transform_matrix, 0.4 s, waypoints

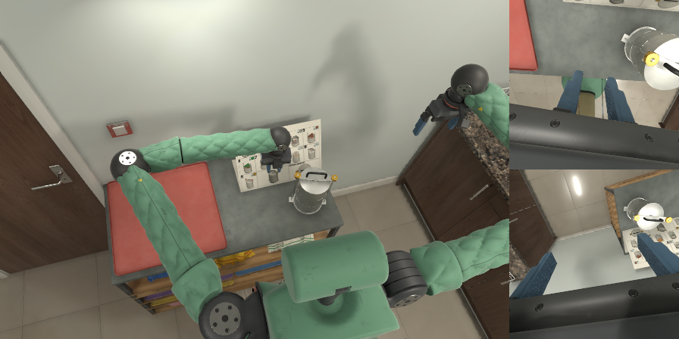R 474 -510 694, 0 0 -100, 0 100 0, 110. L 625 -54 351, 0 0 -100, -12 -99 0, 31. Base. Camera -71 227 1611, 49 -14 -86, -23 -97 3
right matrix: -1.000 0.000 0.001 0.474 0.000 1.000 0.001 -0.510 -0.001 0.001 -1.000 0.694; gripper: 0.110
left matrix: 0.992 -0.123 -0.001 0.625 -0.123 -0.992 0.004 -0.054 -0.002 -0.003 -1.000 0.351; gripper: 0.031
base: 0.000 0.000 0.000

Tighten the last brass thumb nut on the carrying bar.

done
